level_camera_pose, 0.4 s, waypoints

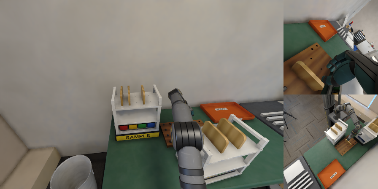R 289 525 578, 0 100 0, 99 0 15, 23, tips 12 21 105, 18 57 105, 4 57 106. Base. Camera 1438, 0 52 86, 100 0 0
R572631394500600500599500515023t500500500i500500500m500500500 B500500500

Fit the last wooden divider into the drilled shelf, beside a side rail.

R572639398500600500599500514023
